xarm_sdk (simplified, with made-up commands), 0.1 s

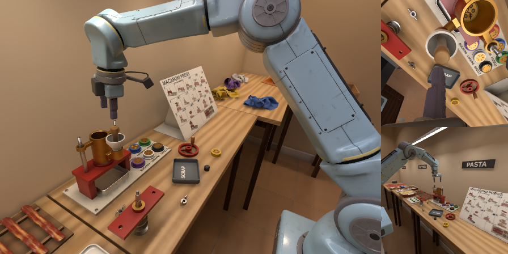R 661 41 285, 6 4 -100, 91 -41 4, 65. Base. Camera 266 385 528, 38 -79 -48, -88 -46 7
arm.set_servo_cartesian([660.5, 40.7, 285.4, 177.6, -3.5, 66.2])
arm.set_gripper_position(764)
base.move(0.0, 0.0, 0.0)

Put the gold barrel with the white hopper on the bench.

arm.set_servo_cartesian([684.6, 25.4, 279.2, 178.4, -2.0, 75.1])
base.move(0.0, -0.1, 0.0)
